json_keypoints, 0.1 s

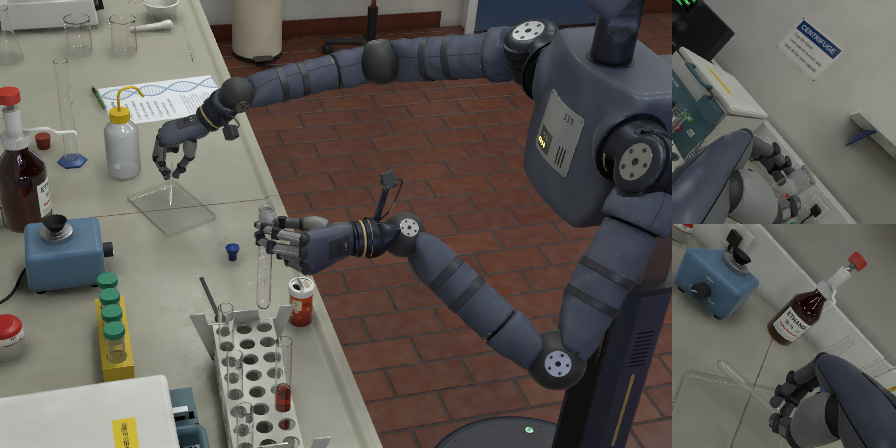R 754 -425 979, 19 -10 -98, 98 -5 20, 2, tips 15 36 124, 24 54 125, 6 51 126, -10 42 59, -22 41 54. L 660 90 1174, 79 -61 -4, -61 -78 -11, 17, tips 15 -29 124, 24 -60 125, 7 -61 125, -10 -43 56, -22 -41 51. Camera 931 1337 2054, -24 -79 -56, -96 26 5
{"right": {"points": [731.0, -413.3, 1096.1, 743.2, -424.6, 976.8, 764.6, -425.7, 981.1], "thumb": [15.5, 35.6, 124.3], "index": [24.0, 53.8, 125.0], "middle": [5.7, 51.1, 125.8], "ring": [-10.0, 42.1, 58.9], "little": [-21.8, 40.9, 53.8]}, "left": {"points": [565.5, 163.4, 1179.4, 649.2, 75.9, 1172.1, 671.7, 104.8, 1176.2], "thumb": [15.1, -29.1, 124.2], "index": [24.2, -60.5, 125.1], "middle": [6.7, -61.3, 124.7], "ring": [-10.2, -42.5, 56.2], "little": [-21.8, -41.4, 51.0]}}

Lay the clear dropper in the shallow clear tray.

{"right": {"points": [731.0, -415.1, 1086.8, 745.3, -427.1, 967.8, 764.9, -428.2, 972.0], "thumb": [15.5, 42.6, 122.3], "index": [23.0, 50.8, 125.0], "middle": [5.5, 47.4, 124.0], "ring": [-10.1, 42.3, 58.2], "little": [-21.3, 40.8, 53.5]}, "left": {"points": [568.2, 175.9, 1174.1, 653.7, 91.0, 1174.0, 667.9, 108.2, 1174.2], "thumb": [16.3, -44.9, 119.4], "index": [22.7, -52.6, 122.5], "middle": [5.5, -55.1, 121.7], "ring": [-10.3, -42.8, 56.1], "little": [-21.2, -41.0, 51.4]}}
